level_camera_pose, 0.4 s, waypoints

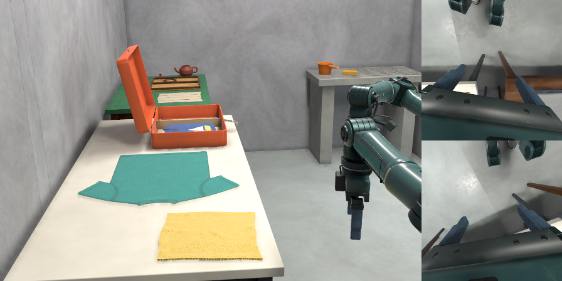R 409 527 1348, 0 100 0, -21 0 -98, 110. L 305 524 1007, 0 100 0, -20 0 -98, 110. Base. Camera 688, -1 31 95, 100 3 0
R602632587500600500479500402110 L576631502500600500480500402110 B500500500

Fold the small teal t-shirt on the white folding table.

B527463508
